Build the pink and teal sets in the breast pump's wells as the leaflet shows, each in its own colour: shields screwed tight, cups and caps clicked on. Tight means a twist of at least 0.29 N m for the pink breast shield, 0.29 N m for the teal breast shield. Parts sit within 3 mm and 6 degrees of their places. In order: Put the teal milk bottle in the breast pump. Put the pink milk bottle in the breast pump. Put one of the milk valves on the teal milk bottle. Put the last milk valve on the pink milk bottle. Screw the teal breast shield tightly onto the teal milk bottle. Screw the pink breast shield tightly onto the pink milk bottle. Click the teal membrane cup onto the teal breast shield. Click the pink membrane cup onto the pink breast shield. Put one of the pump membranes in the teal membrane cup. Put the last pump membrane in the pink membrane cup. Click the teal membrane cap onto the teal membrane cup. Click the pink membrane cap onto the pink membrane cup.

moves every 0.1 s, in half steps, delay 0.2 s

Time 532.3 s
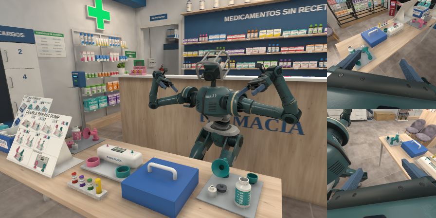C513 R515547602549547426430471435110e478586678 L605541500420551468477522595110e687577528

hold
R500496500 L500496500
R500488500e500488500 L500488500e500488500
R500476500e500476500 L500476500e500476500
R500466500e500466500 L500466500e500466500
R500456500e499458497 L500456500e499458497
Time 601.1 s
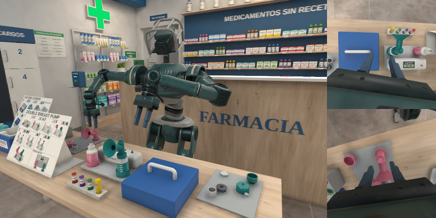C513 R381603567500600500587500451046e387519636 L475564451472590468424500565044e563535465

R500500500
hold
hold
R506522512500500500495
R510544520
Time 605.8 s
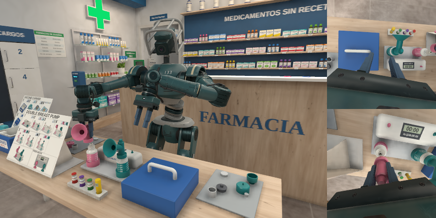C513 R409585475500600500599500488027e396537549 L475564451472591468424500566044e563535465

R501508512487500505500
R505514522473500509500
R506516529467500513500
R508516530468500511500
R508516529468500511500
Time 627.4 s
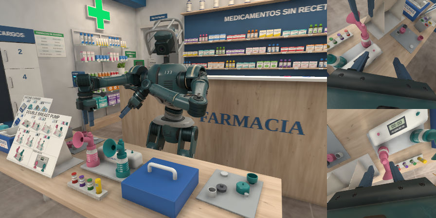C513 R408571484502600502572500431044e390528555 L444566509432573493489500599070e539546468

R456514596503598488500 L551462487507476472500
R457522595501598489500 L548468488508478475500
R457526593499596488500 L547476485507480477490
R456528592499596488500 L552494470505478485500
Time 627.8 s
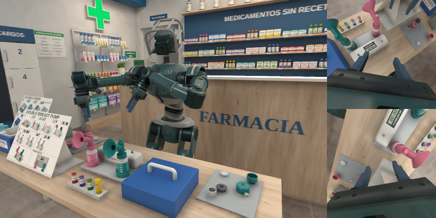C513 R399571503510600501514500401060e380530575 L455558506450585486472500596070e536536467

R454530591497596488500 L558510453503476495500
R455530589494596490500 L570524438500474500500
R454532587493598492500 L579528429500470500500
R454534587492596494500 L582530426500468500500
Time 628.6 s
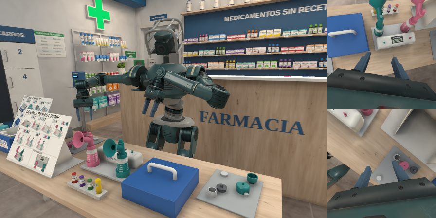C513 R379584542507597476404500472060e383526629 L483563485466590474438499578060e565537466

R448544590490598502500e545466559 L591532435501468498500
R449546591489598504500e540474546 L594532439499468497500
R449548591491596505500 L593532441498468499500
R452554590495596506500 L595536446500468500500
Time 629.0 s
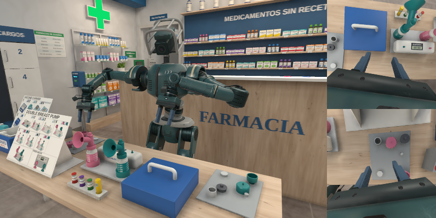C513 R369592560487595471409500542060e393517646 L502569471473591467421499562060e588538473

R454554587496596509500 L599534448500468500500
R463558571497584507500 L601534451498470499500
R475552548497566507500 L600534455498470499500
R486532524500540504500 L600536457498468499500
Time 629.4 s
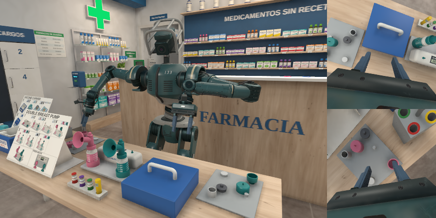C513 R358603580465592484458500591060e397514650 L522577459482591462409500542060e607534485

L602536463500468500500
L605538466500468500500
L604538468500468500500
L603538470498468499500
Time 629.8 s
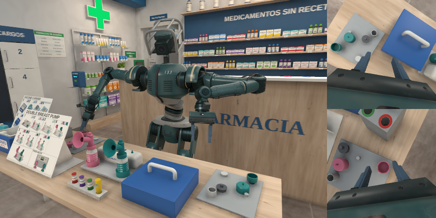C513 R355611586459591495488500599060e395517648 L546585449493590458401500517060e620523501

L604540473498468499500
L604542477500468500500e511482528
L604544477500468500500e509490522
L601548480500470500500
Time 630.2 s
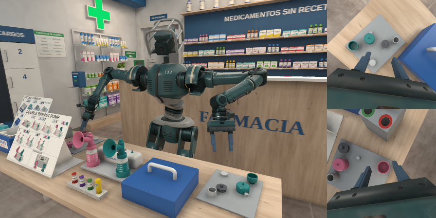C513 R355610586459591495488500599060e395517648 L565593444502590457400500496060e623518507

L595554483500470500500
L578556486498472499500
L554552490498478499500
L527532495
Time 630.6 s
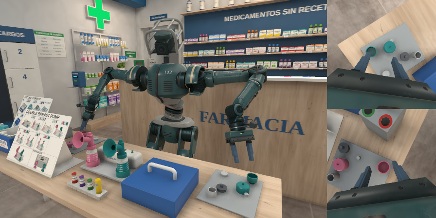C513 R355610586459591495488500599060e395517648 L589605439512590459404500471060e624516510

L509510500501496498500
hold
L498500499500500500500
L498500499
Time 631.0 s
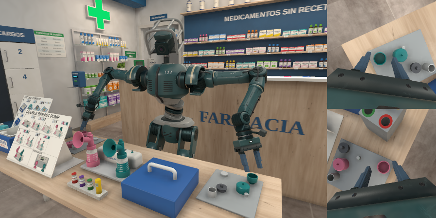C513 R355610586459591495488500599060e395517648 L594611438516590460407500464060e624518509

hold
hold
hold
L500524500500500500496
L500548500
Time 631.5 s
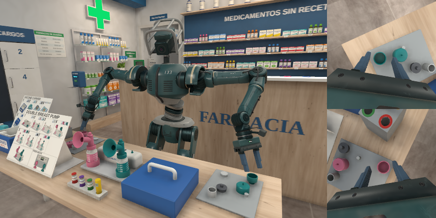C513 R355610586459591495488500599060e395517648 L594610438516590460407500464060e624518508

L499556502
L500544500
L499524502
L502508501
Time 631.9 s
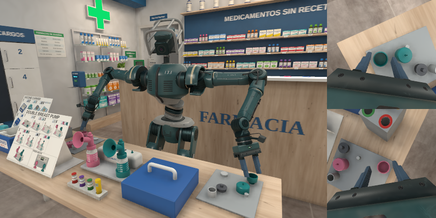C513 R355610586459591495488500599060e395517648 L594618438516590460407500464056e622521505

L500500500
L500500500500500500460
L498500499500500500460
L498500499500500500460
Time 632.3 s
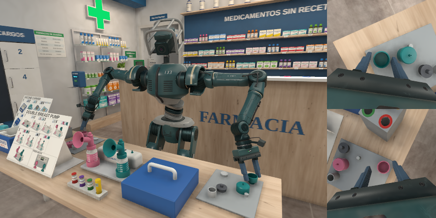C513 R355610586459591495488500599060e395517648 L594621438516590460407500464056e622522504

L500500500500500500460
L500498500500500500490
L500498500500500500490
L500500500500500500490
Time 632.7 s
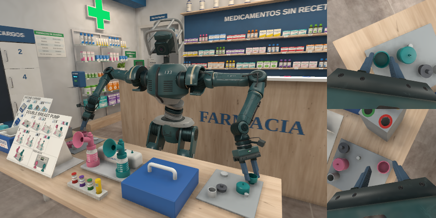C513 R355610586459591495488500599060e395517648 L594621438516590460407500464042e622522504

hold
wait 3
L497472501500504500500
L488442501500508500500
L464426505500514500500
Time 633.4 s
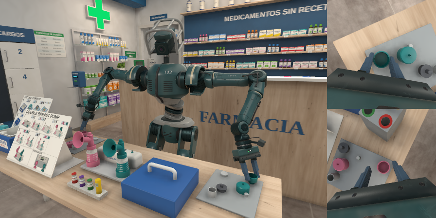C513 R355610586459591495488500599060e395517648 L594621438516590460407500464042e622522504

L435428511500520500500
L416436513500526500500
L409442514500526500500
L404450514500526500500
